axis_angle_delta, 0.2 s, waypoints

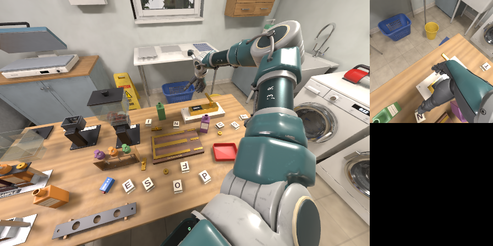R 604 -539 220, 39 38 -84, 8 -92 -38, 96, tips 15 -12 123, 21 106 124, 4 106 125, -13 107 122, -28 104 102. Base. Head -41 47. Camera 114 -58 644, 51 -45 -73, -66 -75 0

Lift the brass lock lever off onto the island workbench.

position: -2.7 -3.8 0.1; rotation: -0.74 0.67 0.09 13.3; thumb: 0.0 0.0 0.0; index: 0.0 0.0 0.0; middle: 0.0 0.0 0.0; ring: 0.0 0.0 0.0; little: 0.0 0.0 0.0
base: 0.0 0.0 0.0
